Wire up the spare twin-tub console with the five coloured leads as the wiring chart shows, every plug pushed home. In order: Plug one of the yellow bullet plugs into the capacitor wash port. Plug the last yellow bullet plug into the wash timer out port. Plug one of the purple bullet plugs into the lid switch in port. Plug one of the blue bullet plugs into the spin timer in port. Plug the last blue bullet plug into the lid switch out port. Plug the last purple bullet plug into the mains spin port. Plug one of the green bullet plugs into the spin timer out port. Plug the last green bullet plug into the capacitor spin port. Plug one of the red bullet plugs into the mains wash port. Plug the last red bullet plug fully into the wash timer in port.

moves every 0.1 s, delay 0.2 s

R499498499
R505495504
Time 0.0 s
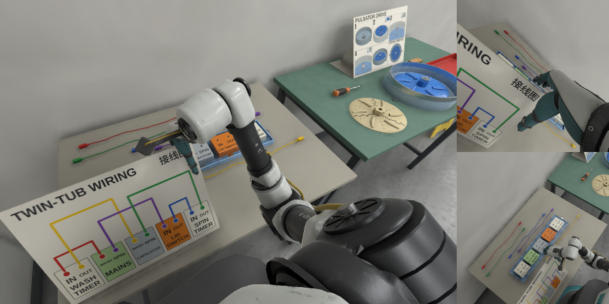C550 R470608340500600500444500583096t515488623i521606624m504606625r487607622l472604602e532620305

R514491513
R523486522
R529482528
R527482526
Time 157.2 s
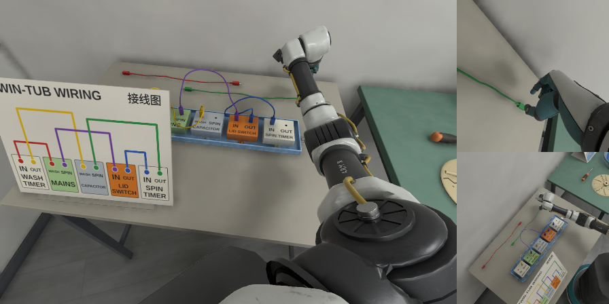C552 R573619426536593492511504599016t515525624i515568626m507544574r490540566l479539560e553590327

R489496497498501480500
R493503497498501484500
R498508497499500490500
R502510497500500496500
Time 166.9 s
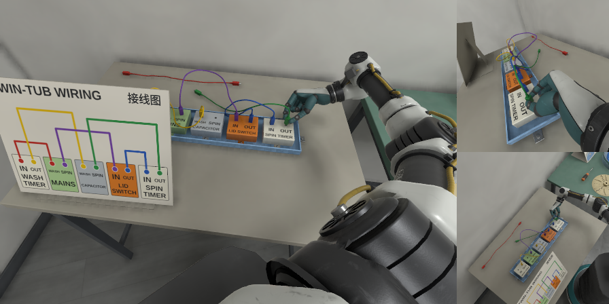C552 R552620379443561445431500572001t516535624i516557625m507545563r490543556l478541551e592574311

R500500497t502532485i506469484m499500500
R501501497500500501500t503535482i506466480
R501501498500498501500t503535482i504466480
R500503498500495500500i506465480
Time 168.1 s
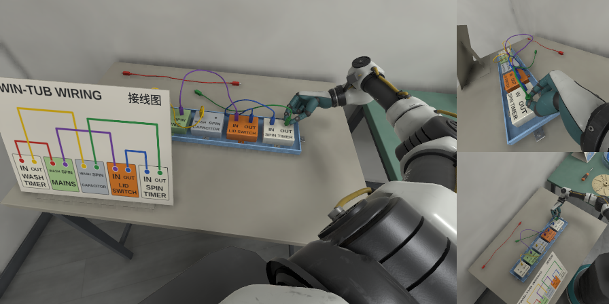C552 R553622379436560453440498580000t516537624i517558625m506545563r489543556l478541551e597568309

R498506498499492499500
R498507499500488499500
R498507498500490499500
hold
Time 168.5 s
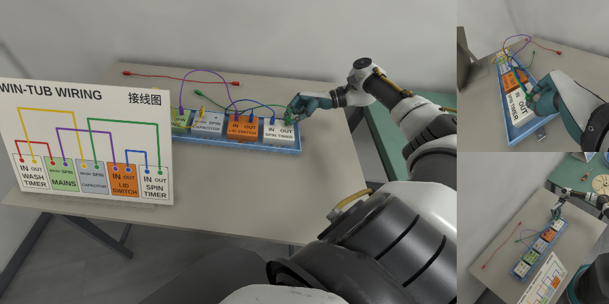C552 R553622379439560449435498576000t517537624i517558625m506545563r489543556l478541551e594573310

R499505497499498499500
hold
hold
hold
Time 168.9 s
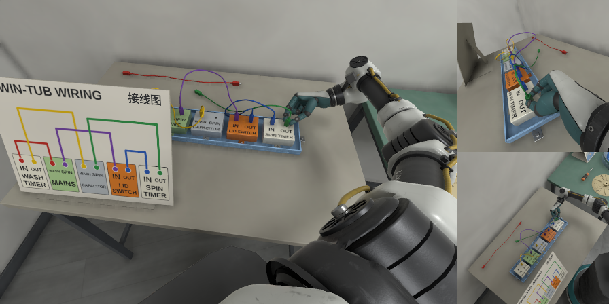C552 R553623379441560446431498572000t517537624i517558625m506545563r489543556l478541551e591576312

R500500497
R500497497
R500496497
R500496497500500499500
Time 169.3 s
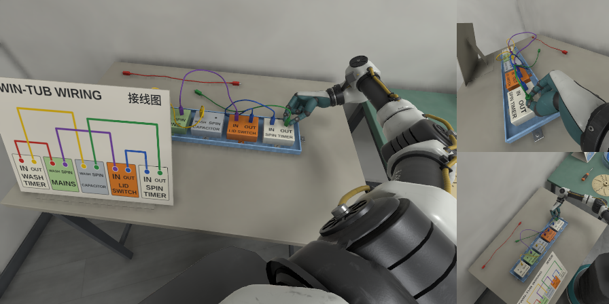C552 R553622379442560445431499572000t516537624i516558626m506545563r489543556l478541551e592576311

R500496497
hold
hold
R500497498t503518493i503481492
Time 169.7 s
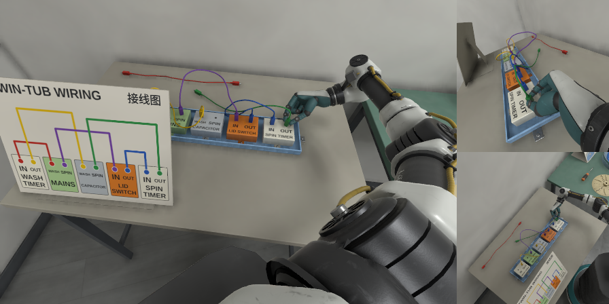C552 R553622378442560445431499572000t514537624i516558626m506545563r489543556l478541551e592575311

R500498498t501500500i500499500
Rt500498500i500502500
Rt500496500i500504500
hold
Rt500497500
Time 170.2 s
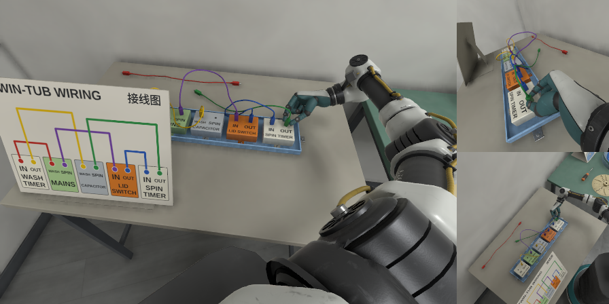C552 R553622378442561445431499572004t515535624i516561626m506545563r489543556l478541551e592575311

R500498499t500494500i499505500m500500502r500499502l500500502
R504494504t500493500i499506499m500498504r500498503
R509487508500500499500i499505500m500497505r501497504l501498505
R510474510499499497500m500499506r500499506l501499503
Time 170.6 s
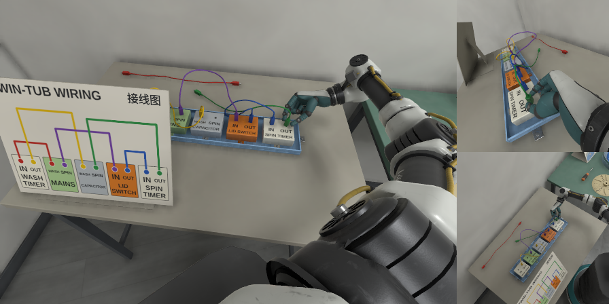C552 R553622379442561445431499572011t514529624i516565626m506545564r490542557l478541552e591576312

R509460510497498495500i500501500r500499505l501498504
R504447506495498491500r500500504
R498439502494499487500t501500501m500500502l501499503
R488439501494503482500m500500502r500500502
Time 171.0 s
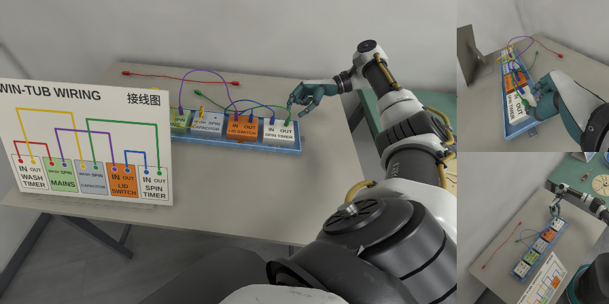C552 R558610384446562442430505571016t514525624i515569626m506543571r490540564l479539557e587572317

R477445506496508479500m500500502l500500501
R464464518501513482500m500501502
R454483530505517487500
R448495535507517492500
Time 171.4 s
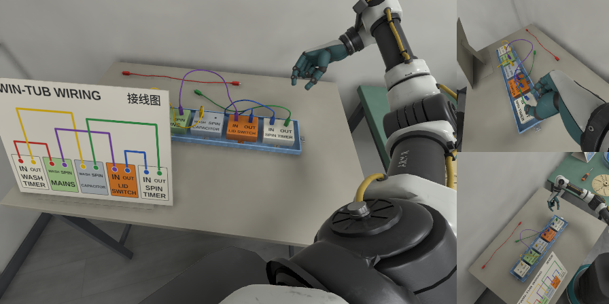C552 R552587387460570441440528575016t515525625i515569625m506543573r490540566l479539559e585568321

R445498535509517494500m500500501
R444500529510518494500
R441501523510520494500
R441503515509522496500
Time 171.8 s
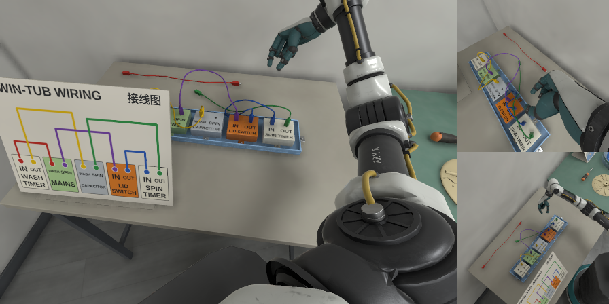C552 R531585402457581460464525590016t515525625i515569625m506543574r490540566l479539559e567578328

R440506510509524497500
R444509505509525500500
R446510501510525503500
R451512496509525505500
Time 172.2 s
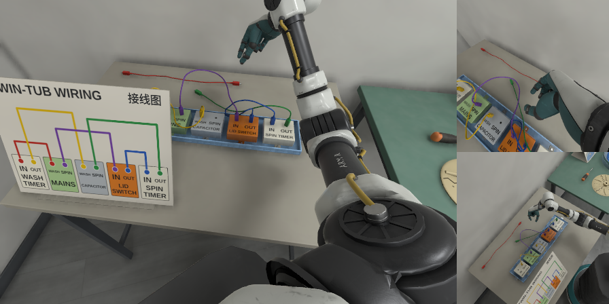C552 R506587410453587486496514599016t515525625i515569625m506543574r490540566l479539559e546591329

R454516492509525507500
R460529491508520507500
R467543493506514505500
R476551497
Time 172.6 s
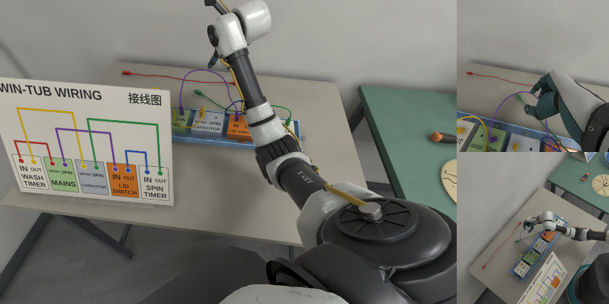C552 R486593410445582515530503595016t515525625i515569625m506543574r490540566l479539559e525606318

R484551501501503501500
R493543506
R498534509
R501523509
